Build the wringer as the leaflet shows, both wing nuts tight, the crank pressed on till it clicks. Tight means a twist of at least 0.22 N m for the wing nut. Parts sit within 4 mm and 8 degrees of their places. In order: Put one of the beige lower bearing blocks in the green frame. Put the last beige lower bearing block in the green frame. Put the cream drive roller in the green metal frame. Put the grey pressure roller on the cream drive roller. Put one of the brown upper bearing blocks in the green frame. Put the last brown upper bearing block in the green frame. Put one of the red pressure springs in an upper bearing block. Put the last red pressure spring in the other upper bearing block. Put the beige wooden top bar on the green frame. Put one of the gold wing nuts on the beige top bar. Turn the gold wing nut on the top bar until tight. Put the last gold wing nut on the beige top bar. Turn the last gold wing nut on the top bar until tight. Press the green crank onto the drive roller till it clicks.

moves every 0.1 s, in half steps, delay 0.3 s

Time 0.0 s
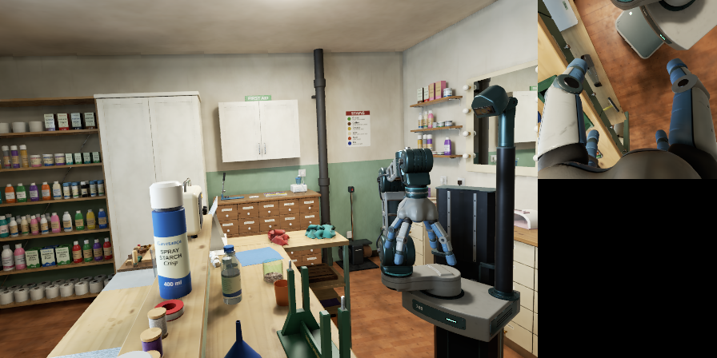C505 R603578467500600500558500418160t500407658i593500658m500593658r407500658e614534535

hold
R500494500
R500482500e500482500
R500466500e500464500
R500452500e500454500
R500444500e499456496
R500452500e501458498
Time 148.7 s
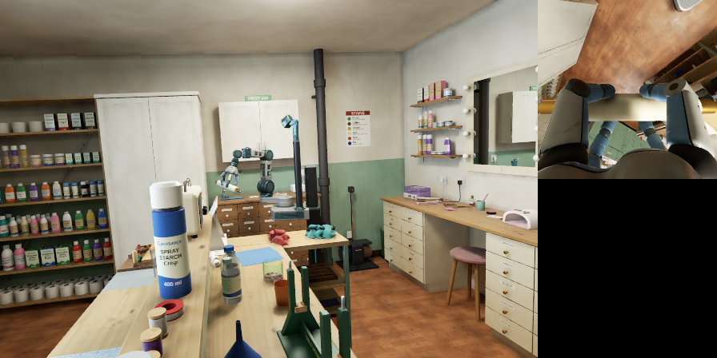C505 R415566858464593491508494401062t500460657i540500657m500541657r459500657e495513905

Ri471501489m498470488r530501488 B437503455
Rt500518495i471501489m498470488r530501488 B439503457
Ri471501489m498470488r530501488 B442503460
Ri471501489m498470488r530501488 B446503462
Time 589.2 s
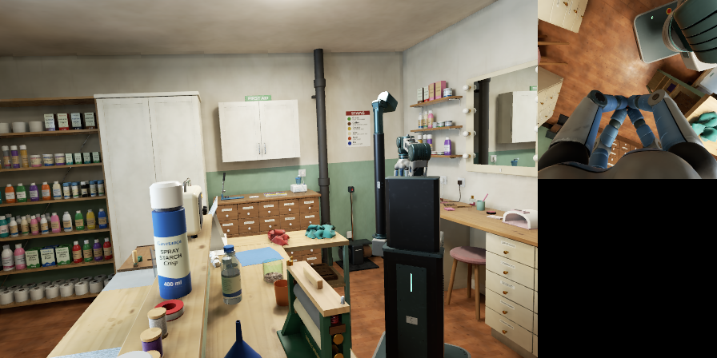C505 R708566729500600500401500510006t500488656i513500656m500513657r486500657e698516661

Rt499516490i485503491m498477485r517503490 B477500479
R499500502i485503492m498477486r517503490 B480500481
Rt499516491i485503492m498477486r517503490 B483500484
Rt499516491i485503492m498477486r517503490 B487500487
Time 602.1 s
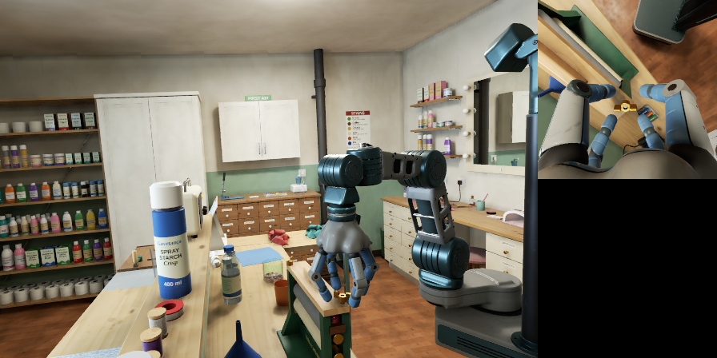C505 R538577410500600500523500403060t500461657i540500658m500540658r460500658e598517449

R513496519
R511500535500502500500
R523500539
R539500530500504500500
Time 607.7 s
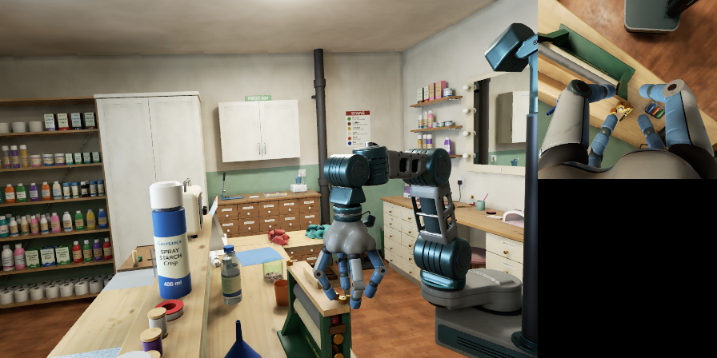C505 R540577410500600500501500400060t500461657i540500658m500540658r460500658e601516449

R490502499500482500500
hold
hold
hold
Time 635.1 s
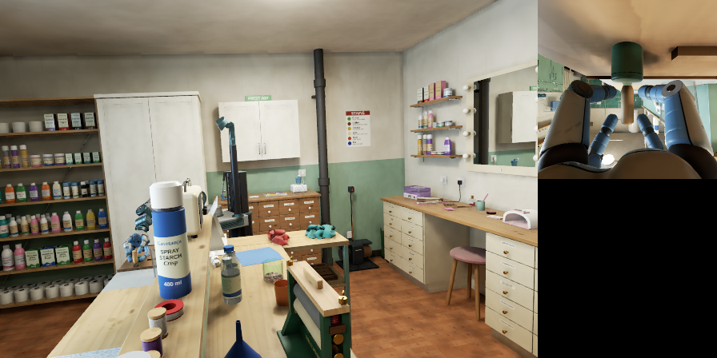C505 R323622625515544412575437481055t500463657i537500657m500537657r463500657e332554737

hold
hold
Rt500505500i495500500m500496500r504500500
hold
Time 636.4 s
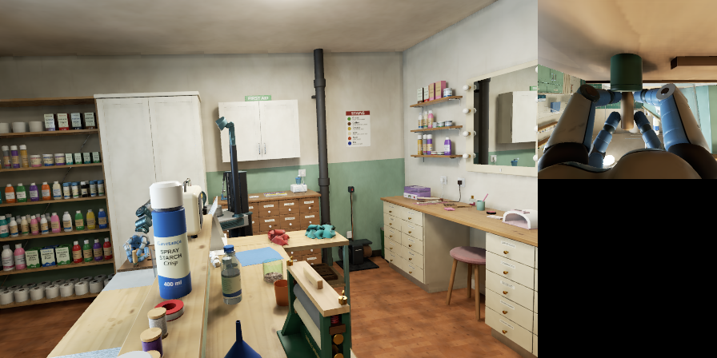C505 R323623625515544412575436481035t500474658i527500657m500529657r471500657e332555737

Ri501500500m500501500
Rt500502499i498500499m500499499r500500499
Rt500514494i479500491m500481491r517500491
Rt500522489i466500481m500468482r530500482
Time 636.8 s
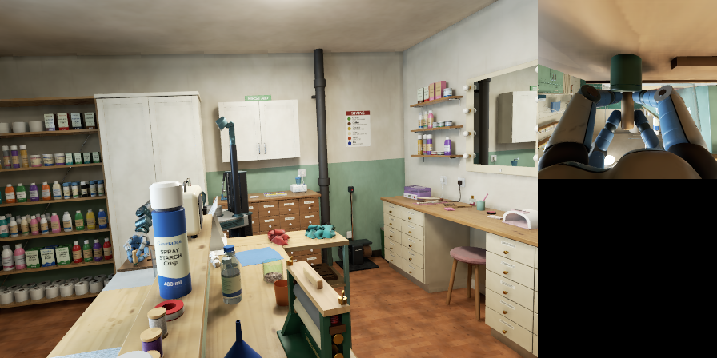C505 R323623625515544412575436481032t500475658i525500658m500525658r475500658e332555737

Rt500522489i467500480m500468481r532500481
R500500500r530500482
hold
Rt500520490
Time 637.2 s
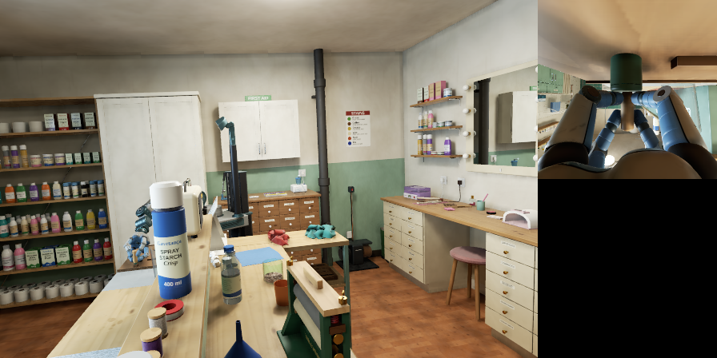C505 R323623625515544412575436481025t500478656i522500657m500523656r477500656e332555737

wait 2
R500498500
R500494500
R499480504
R499464510500502500500
R500448525504502499500t500521488i467500479m500468480r531500481
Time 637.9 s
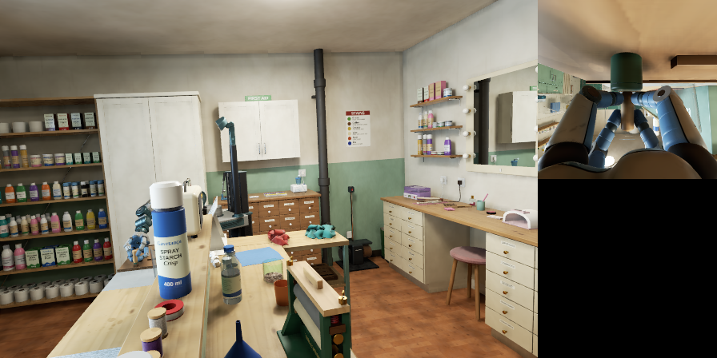C505 R323623625515545412575436481025t500479656i521500656m500522656r478500656e332555737

R500440544511504499500t500523486i464500475m500464476r535500477
R498440569517506499500t500526484i460500471m500461472r538500473
R499442586521508501500t500527483i459500468m499459470r539500471
R499444597523510501500
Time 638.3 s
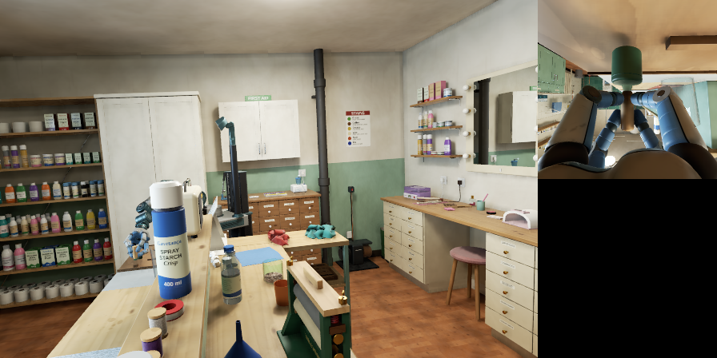C505 R323617627515546412574436479024t500479656i521500656m500522656r478500656e333549739

R498448601525512500500
R497450602525512500500
R495450602525512500500e549444575
R495448602525512500500
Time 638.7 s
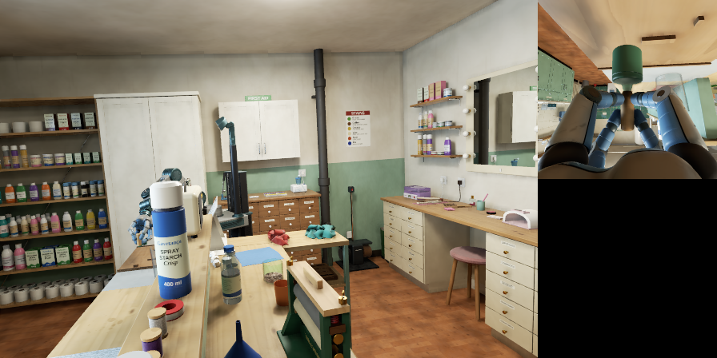C505 R323605644509557418573440467023t500480655i521500656m500521656r479500655e339530752

R498450601525512502500
R498450601525512502500
R495450602525514502500
R498450601525514502500
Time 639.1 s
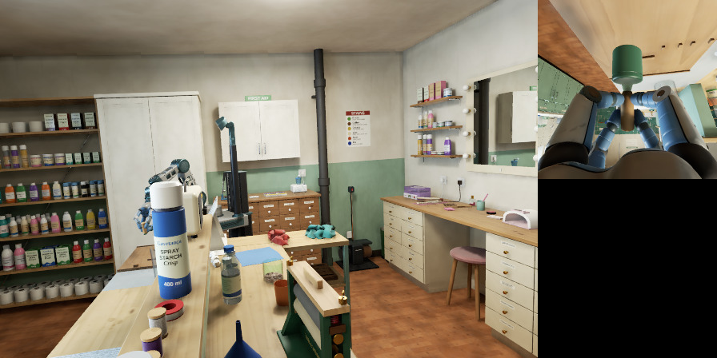C505 R322595666502570429569447450023t500480655i521500656m500521656r479500655e349518769

R498450601524514504500
R497450602524514504500
R498450601524514504500
R498450601524514504500
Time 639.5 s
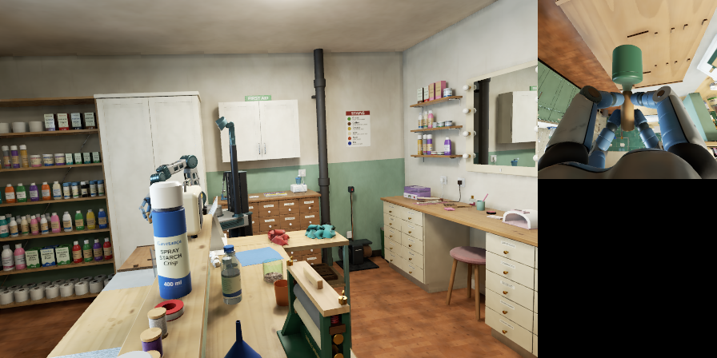C505 R321585687495581441564458436023t500480655i521500656m500521656r479500655e359513785

R497450598521516505500
R497454590520514504500
R498462575518512504500
R497474554514508503500
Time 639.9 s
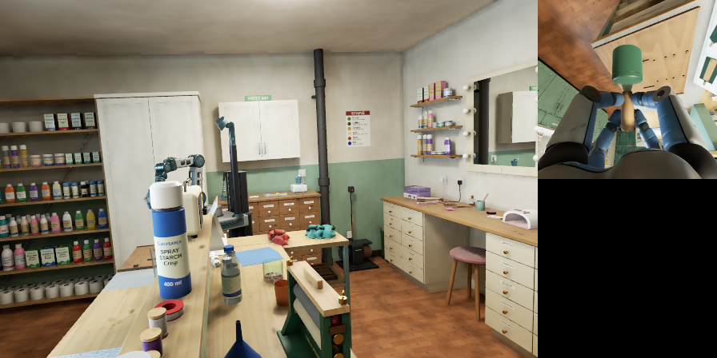C505 R321575709487589455558471424023t500480655i521500656m500521656r479500655e368513798

R499482534509506503500
R499490516
hold
Ri459500468m499460470r538500473
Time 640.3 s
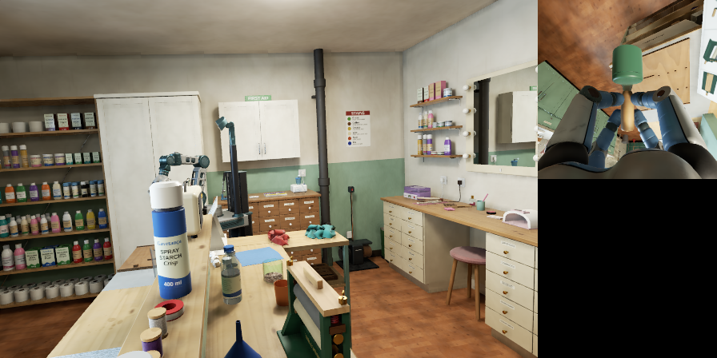C505 R320567725481592467552481417023t500480655i521500656m500521656r479500655e375515805

hold
hold
B497500498
Rm499460470 B492500495
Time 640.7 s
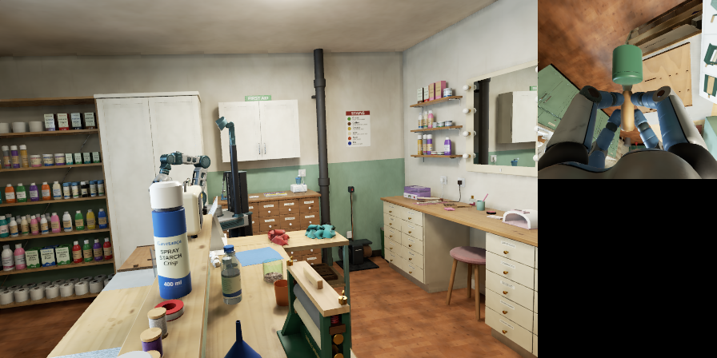C505 R320566727479593469551483416023t500480655i521500656m500521656r479500655e376515805

Rm499460470 B486500490
Rm499460470 B481500486
R501498503m499460470 B475500483
Rm499460470 B469501480
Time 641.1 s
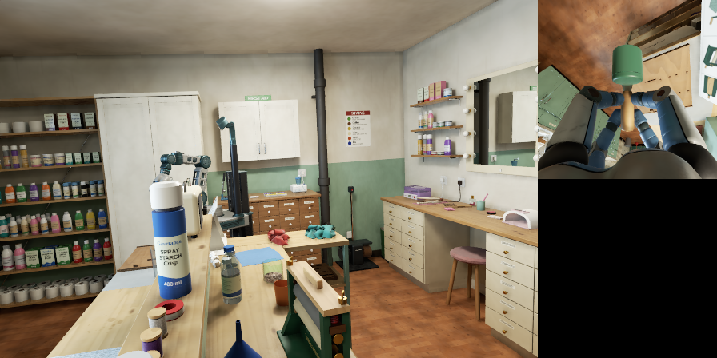C505 R321566729479593469551483415023t500480655i521500656m500521656r479500655e377515806

R501498503m499460470 B464501476
Rm499460470 B459501474
Rm498460470 B455501472
Rm498460470 B450501467
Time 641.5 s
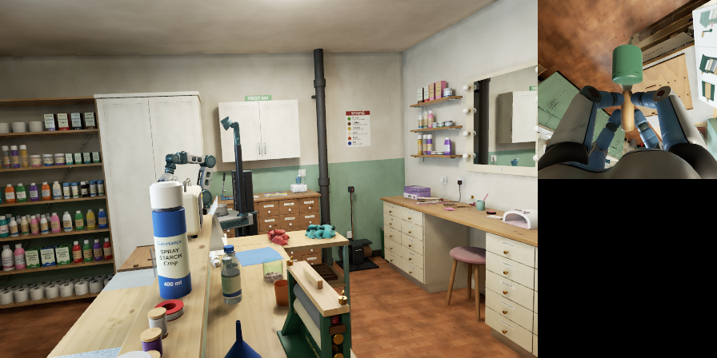C505 R325566741477593470546483413023t500480655i521500656m500521656r479500655e384515813

Rm498460470 B446502464
R501498503m498460470 B442502461
Ri458500467m498460469 B438502461
Rm498460469 B435502459
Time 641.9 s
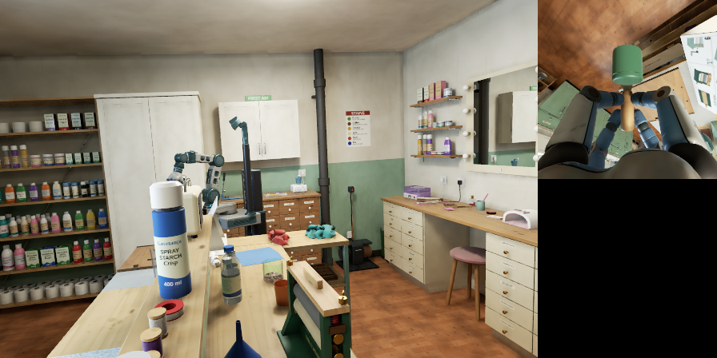C505 R333566759475593473537483409023t500480655i521500656m500521656r479500655e399515825

Rm498460469 B433503456
Rm498460470 B431503454
Rm498460470 B429503455
Rm498460470 B428503454
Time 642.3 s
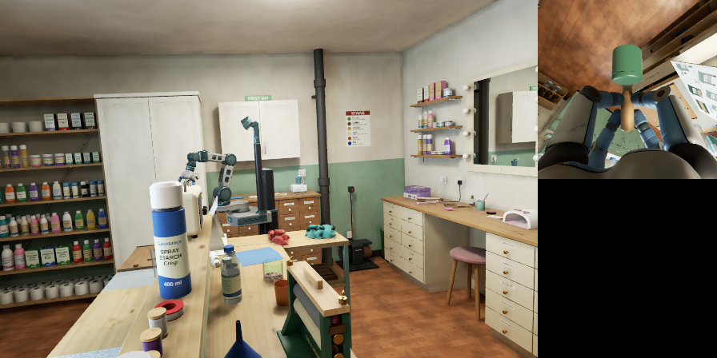C505 R348566783472593476526483405023t500480655i521500656m500521656r479500655e420515840

Rm498460470 B427504452
Rm498460470 B426504452
Rm498460470 B426503454
Rm498460470 B427503455
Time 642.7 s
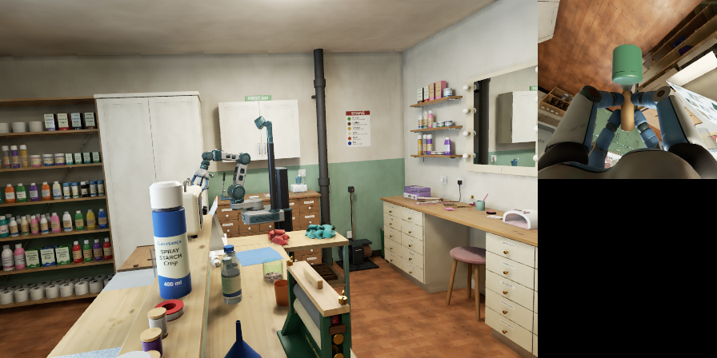C505 R367566807468593480512483402023t500480655i521500656m500521656r479500655e446515853

Rm498460470 B428503453
Rm498460470 B429504453
Rm498460470 B431503455
Rm498460470r538500474 B433503458
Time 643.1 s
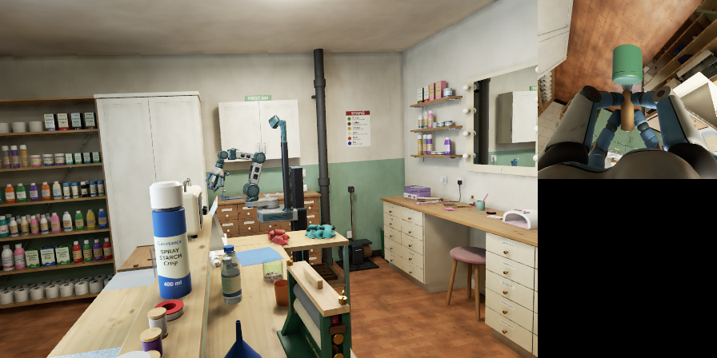C505 R390566829466593485498483401023t500480655i521500656m500521656r479500655e476515863

Rm498460470 B436503460
Rm498460470 B439503461
Rm498460470 B442502464
Rm498460470 B446502467
